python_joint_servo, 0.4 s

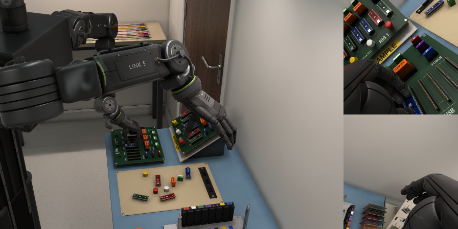R joints 122 34 -112 104 79 -67 73, 560 -100 502, 0 0 -100, 100 0 0, 81, tips 13 -10 103, 18 89 104, 3 90 105, -11 90 102, -24 88 86. L joints -8 78 -75 108 143 50 -39, 198 419 44, 0 -1 -100, -91 -42 0, 13, tips 12 -27 104, 20 -52 106, 6 -51 105, -8 -34 55, -18 -32 50. Torso joints 921. Base. Camera 640 -829 1020, -19 82 -54, 97 24 3
right.servo_j([2.128, 0.592, -1.958, 1.810, 1.384, -1.169, 1.271])
right.gripper.move(0.081)
right.move_thumb(0.013, -0.010, 0.103)
right.move_index(0.018, 0.089, 0.104)
right.move_middle(0.003, 0.090, 0.105)
right.move_ring(-0.011, 0.090, 0.102)
right.move_little(-0.024, 0.088, 0.086)
left.servo_j([-0.136, 1.367, -1.313, 1.879, 2.496, 0.876, -0.688])
left.gripper.move(0.013)
left.move_thumb(0.012, -0.027, 0.104)
left.move_index(0.020, -0.052, 0.106)
left.move_middle(0.006, -0.051, 0.105)
left.move_ring(-0.008, -0.034, 0.055)
left.move_little(-0.018, -0.032, 0.050)
torso.move(0.921)
base.move(0.000, 0.000, 0.000)

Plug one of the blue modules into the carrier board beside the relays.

right.servo_j([2.128, 0.592, -1.958, 1.812, 1.383, -1.170, 1.273])
left.servo_j([-0.137, 1.366, -1.313, 1.883, 2.497, 0.883, -0.691])
left.gripper.move(0.015)
left.move_thumb(0.014, -0.024, 0.105)
left.move_index(0.020, -0.052, 0.105)
left.move_middle(0.005, -0.052, 0.105)
left.move_ring(-0.008, -0.034, 0.056)
